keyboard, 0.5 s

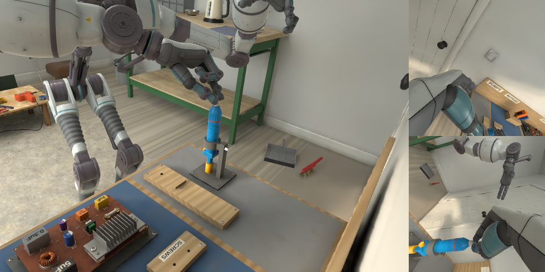R 46 253 637, 66 66 -35, 64 -25 73, 0, tips 21 48 153, 25 69 156, 9 55 79. L 183 87 868, -42 40 -81, -90 -27 33, 119, tips 21 14 152, 30 -130 154, 6 -130 154. Camera 488, 4 50 86, 100 -8 0

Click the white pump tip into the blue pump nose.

R> a27 r31 w14 z3 thumb 0 -8 0 index -1 8 0 middle 0 -1 3
